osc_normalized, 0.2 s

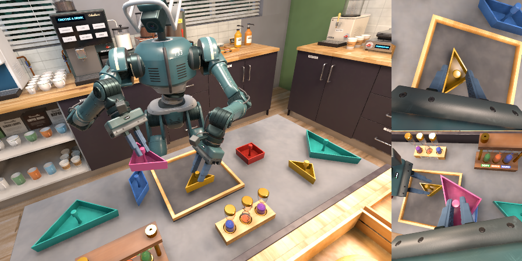R 572 -128 186, 46 32 -83, 58 -82 0, 15. L 586 33 58, 15 -46 -88, -95 -31 0, 40. Base. Camera 1091 -29 561, -83 12 -54, 19 98 -8

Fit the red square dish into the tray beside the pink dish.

[0.089, 0.113, -0.050, 0.001, 0.002, 0.069, 1.00, -0.050, 0.095, 0.074, 0.000, 0.000, 0.054, 0.26, 0.000, 0.000, 0.000]
